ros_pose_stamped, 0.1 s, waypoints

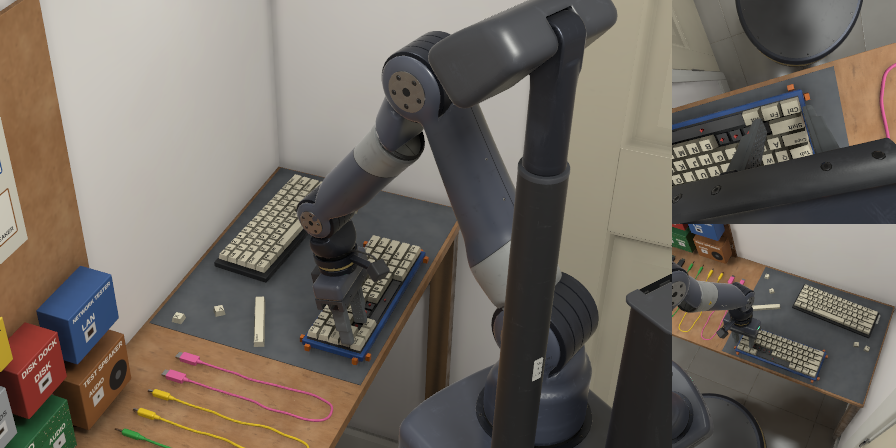R 386 95 48, -16 -11 -98, -56 83 0, 45. Base. Camera -745 835 1252, 68 -43 -59, -54 -84 -2
pose: {position: {x: 0.3860, y: 0.0949, z: 0.0482}, orientation: {x: 0.294, y: -0.951, z: 0.029, w: 0.093}}
gripper: {position: 0.0450}
base: {forward: 0.0000, left: 0.0000, turn_left: 0.000}

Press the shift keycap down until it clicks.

pose: {position: {x: 0.3861, y: 0.0951, z: 0.0499}, orientation: {x: 0.294, y: -0.953, z: 0.025, w: 0.076}}
base: {forward: -0.0001, left: -0.0003, turn_left: 0.000}
